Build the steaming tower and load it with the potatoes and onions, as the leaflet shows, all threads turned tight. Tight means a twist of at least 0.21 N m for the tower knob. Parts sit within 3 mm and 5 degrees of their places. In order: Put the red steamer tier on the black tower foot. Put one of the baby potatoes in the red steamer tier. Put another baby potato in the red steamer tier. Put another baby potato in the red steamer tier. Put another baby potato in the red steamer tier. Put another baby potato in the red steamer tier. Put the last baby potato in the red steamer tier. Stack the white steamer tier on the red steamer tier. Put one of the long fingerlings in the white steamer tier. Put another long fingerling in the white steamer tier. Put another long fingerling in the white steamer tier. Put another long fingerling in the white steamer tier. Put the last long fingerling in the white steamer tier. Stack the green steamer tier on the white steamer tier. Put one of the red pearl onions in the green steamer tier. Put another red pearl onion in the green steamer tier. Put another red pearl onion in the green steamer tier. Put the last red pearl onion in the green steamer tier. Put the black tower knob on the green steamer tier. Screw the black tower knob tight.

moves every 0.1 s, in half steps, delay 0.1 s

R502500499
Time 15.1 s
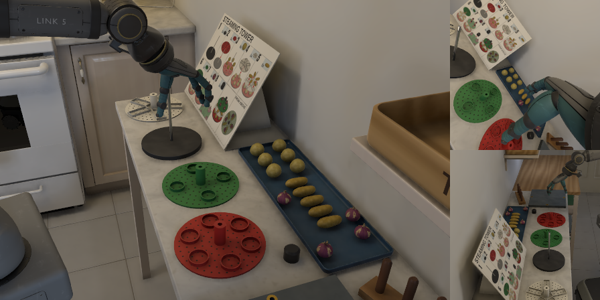C532 R478594444500600500583500556081t513490603i518589604m503590605e390542390

B504503496
B513509487
B525518475
B537526463
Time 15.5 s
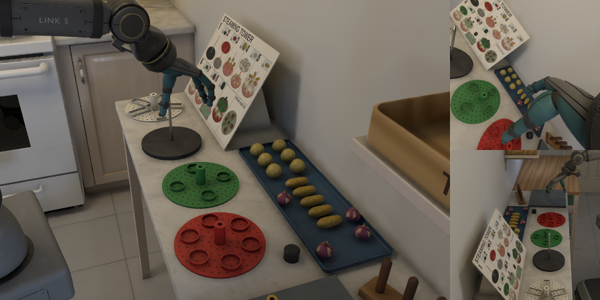C532 R481594445500600500584499554081t513490603i518589604m503590605e391542392

B546531455
B550533451
B549533452
B544530457
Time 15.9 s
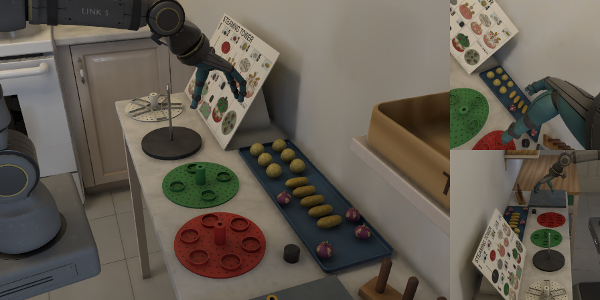C532 R497594453500600500591500542081t513490603i518589604m503590605e400542410

B535524465
B523516476
hold
hold
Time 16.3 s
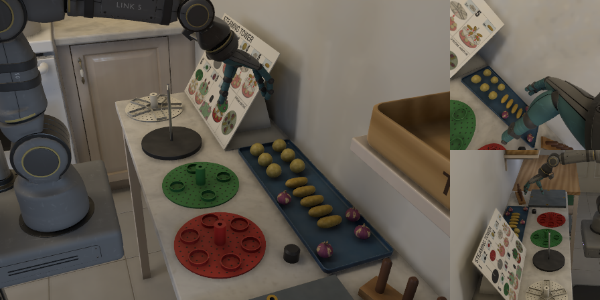C532 R510595457500600500594500534081t513490603i518589604m503590605e410542424

hold
hold
hold
hold
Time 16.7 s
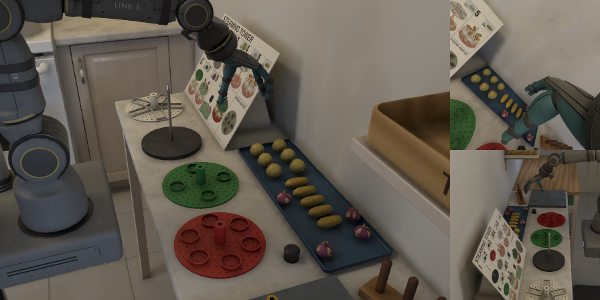C532 R509594456500600500594500534081t513490603i518589604m503590605e410542424

hold
R496486480504494501500t500502501i500498501m500497500
R492478461509488503500t500508501i500492501m500492500
R482498428515478508500t500511501i500489501m500488500
R478532408520470511500t500512500i500488500m500488500
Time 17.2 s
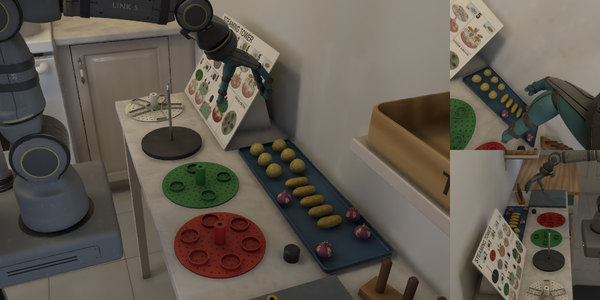C532 R508593454500600502593500537081t513492604i518586605m503587605e409542424

R475562401523466514500t500512500i500489500m500488500
R479574404523464514500i500494500
R481580414524462516500t500509500i500494500m500496500
R484584421522462516500t500503500i500499500
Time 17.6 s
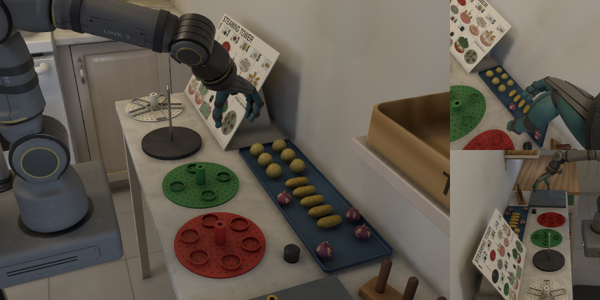C532 R503600438491599514585500553054t513506604i518572606m503573605e410542421

R486586427522462518500t500503500i500498500m500499500
R486592433521462519500t501514498i500491499m500494499
R487602439519462519500t500501500i500498500m500498500
R489610445517462520500t500506500i500495500m500497500
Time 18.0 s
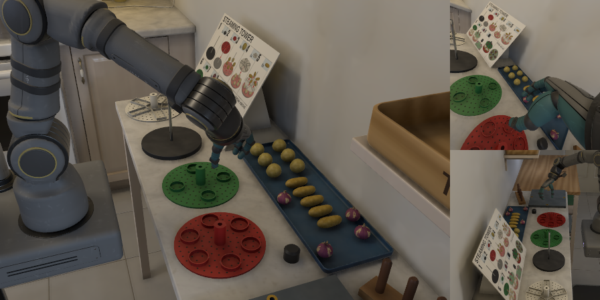C532 R500615425476594524570500571045t513512604i518569605m503570605e428544425

R493610456514468519500t499494500i500503500m500500501
R495602470512474517500t500496500
R497578484506482513500
R498552494504488507500i500501500
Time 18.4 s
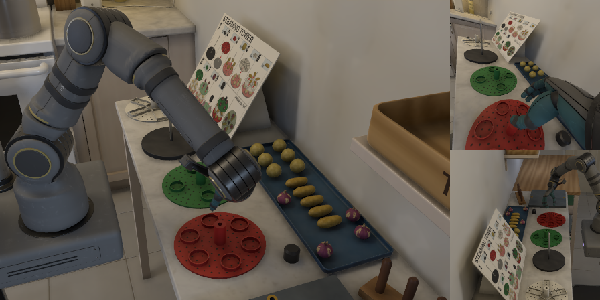C532 R498634417461588526555500584042t513513604i518567605m503568606e450555423

R499526498
hold
hold
hold
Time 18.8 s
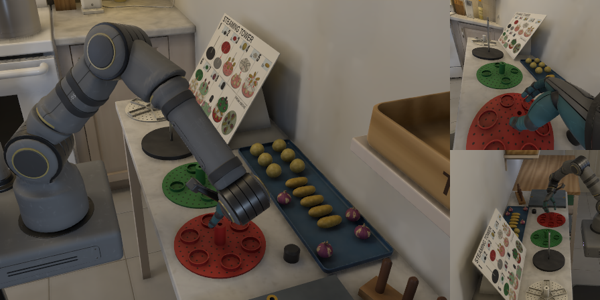C532 R497641416457586526550499587044t513511604i518568605m503568606e456559422

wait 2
R502518499t500505500i500495500m500494499
R504538499
R504548499i500495500
R502544499t500504500i500495500m500495500
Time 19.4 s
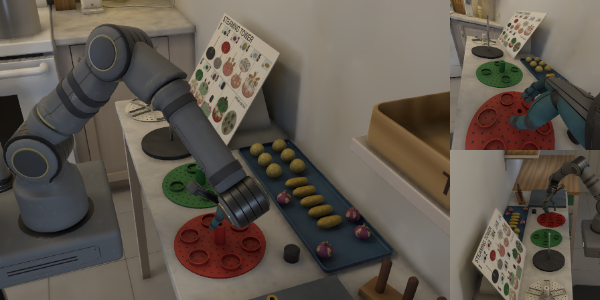C532 R497643416457587526550500586038t513514604i518565605m504564605e457560422

R500528500t500504500i500495500m500496500
R500514500i500495500m500496500
R500504500t500503500i500495500m500495500
Rt500504500i500495500
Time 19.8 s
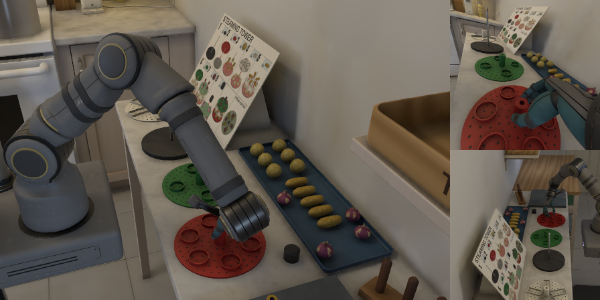C532 R498649416457587526550499586028t513518604i518559605m504559605e460563421

Ri500495500m500496500
Rt500504500i500495500m500495500
Rt500504500i500497500
Rt500499500i500501500m500495500
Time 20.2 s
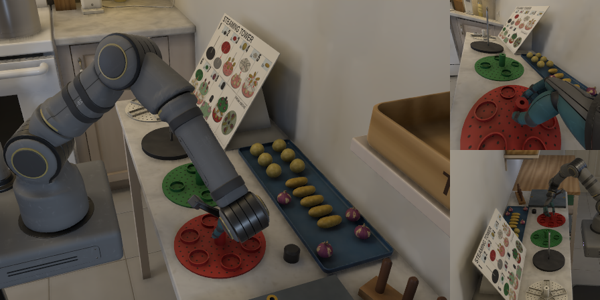C532 R498649416457587526550500586020t513521604i518554605m504554605e460563421

Rt500503499i500497499m500500499
R500498500t500509498i500493498m500498499
R500494500t501515496i500491497m500498498
R500488500t500511497i500494498
R501470504i499493498m500496499
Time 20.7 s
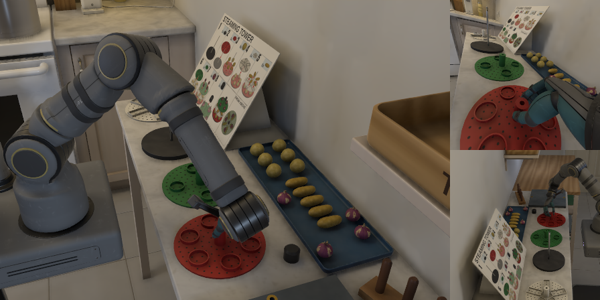C532 R498649416457587525550500586018t513523604i518553605m503553605e460563421

R500450513t501510498
R497428539
R494412567t502511497i500492498
R491408591t502513496i500491497m500495498
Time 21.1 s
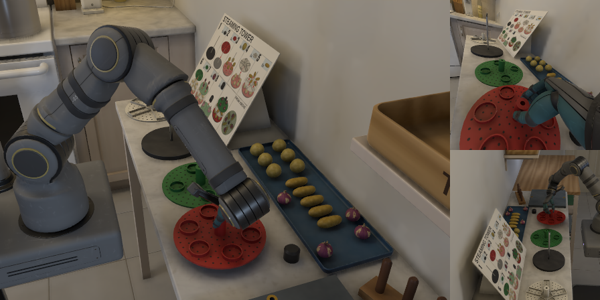C532 R497642418457587525550500586017t512523604i518552605m503553605e456559422

R486410603t502515496
R481418608
R478422612i499491497
R474426613
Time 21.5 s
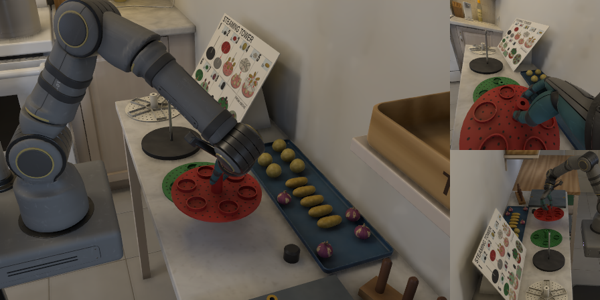C532 R495627435457587525550500586016t513523604i518552605m503553605e442550427

R471428616
R467430615
R465430616
R462434614
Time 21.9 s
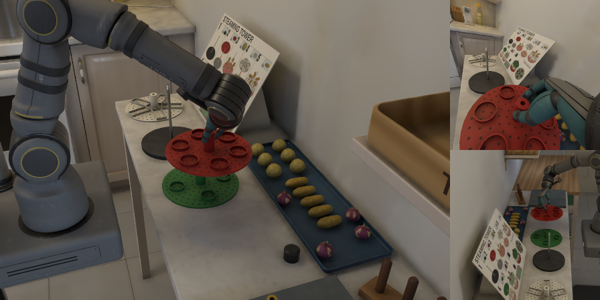C532 R491614455457587525550500586016t513524604i518552605m503553605e429544428

R460436613
R456440614
R452442614
R448444615
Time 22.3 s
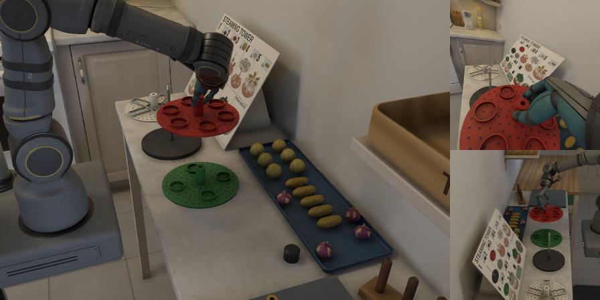C532 R484603475457587525550500586016t513524604i518552605m503553605e419543426

R446448615
R441456615
R437466614
R435488606
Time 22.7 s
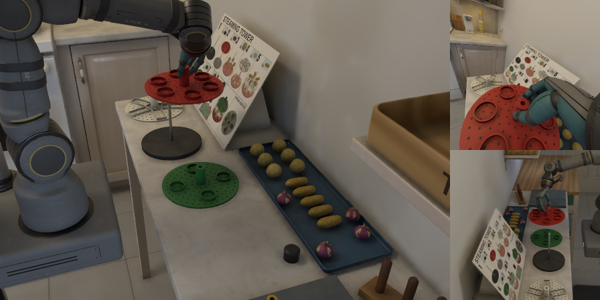C532 R474594496457587525550500586016t513524604i518552605m503553605e414542426

R438510597
R456530566
R474538537
R492530513
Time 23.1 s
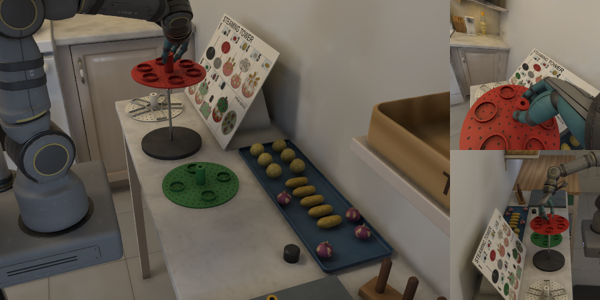C532 R463595513457587525550500586016t513524604i518552605m503553605e414542427

R499518503
R502508499
hold
hold
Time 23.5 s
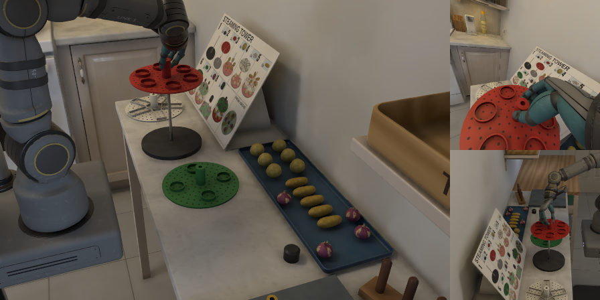C532 R462599515457587525550500586016t513524604i518552605m503553605e414542428

hold
R501498497
hold
R501500497497502499500
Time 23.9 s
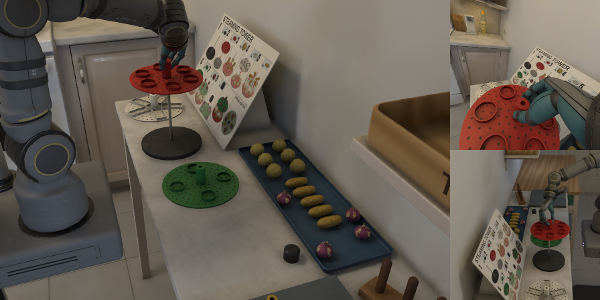C532 R462599515457587525550500586016t513524604i518552605m503553605e415542428

R502506499496504495500
R503512501498506492500
R502518499498504494500
R502522499
